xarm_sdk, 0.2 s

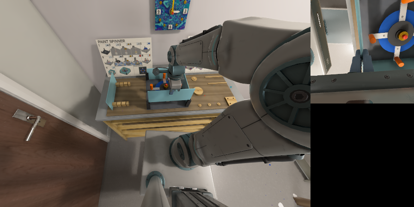R 348 83 198, 0 0 -100, 99 12 0, 3. Base. Camera -9 154 661, 51 3 -86, 5 -100 0
arm.set_servo_cartesian([347.9, 82.9, 197.8, -180.0, -0.1, 97.0])
arm.set_gripper_position(26)
base.move(0.0, 0.0, 0.0)

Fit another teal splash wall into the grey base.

arm.set_servo_cartesian([347.9, 83.0, 193.7, -180.0, -0.1, 97.0])
arm.set_gripper_position(2)
